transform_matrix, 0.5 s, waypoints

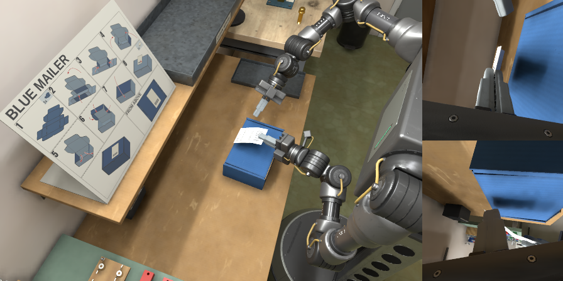R 522 -93 141, 17 73 -66, -94 -9 -34, 0. L 450 12 153, 96 -21 -19, -20 -3 -98, 0. Base. Camera 269 705 1073, 29 -52 -80, -87 -50 0
right matrix: 0.308 -0.935 0.174 0.522 -0.679 -0.088 0.729 -0.093 -0.666 -0.343 -0.662 0.141; gripper: 0.000
left matrix: -0.197 -0.203 0.959 0.450 -0.978 -0.026 -0.207 0.012 0.067 -0.979 -0.193 0.153; gripper: 0.000
base: 0.000 0.000 0.000

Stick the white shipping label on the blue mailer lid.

right matrix: 0.308 -0.935 0.174 0.522 -0.680 -0.088 0.728 -0.093 -0.666 -0.343 -0.663 0.141
left matrix: -0.207 -0.202 0.957 0.436 -0.976 -0.023 -0.216 -0.013 0.066 -0.979 -0.193 0.153
